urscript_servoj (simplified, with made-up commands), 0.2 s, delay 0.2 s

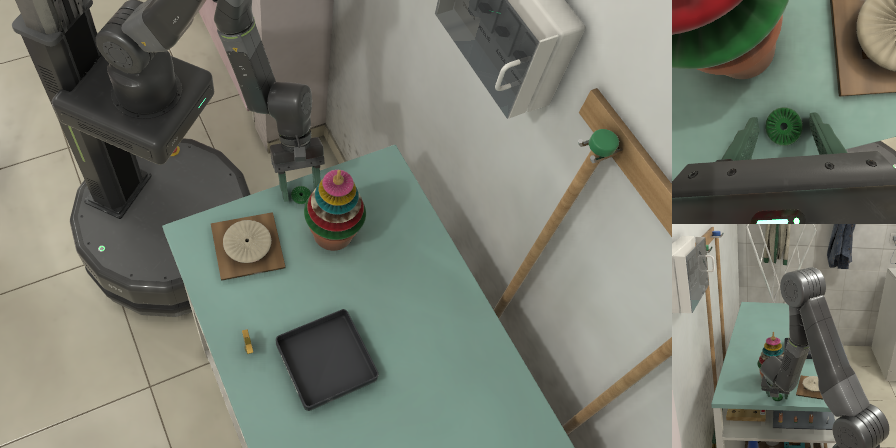R joints 1 45 119 -96 21 -36, 507 -76 17, 28 -36 -89, -77 -63 0, 62. Torso joints 441. Base. Camera 887 -887 1454, -17 47 -87, 91 42 5
servoj([0.0096, 0.7932, 2.0761, -1.6818, 0.3626, -0.6344])
rq_move(112)
set_torso([0.441])
set_base([0.000, 0.000, 0.0000])

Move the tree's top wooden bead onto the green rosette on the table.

servoj([-0.0744, 0.6312, 2.0461, -1.1505, 0.4224, -1.1230])
rq_move(172)
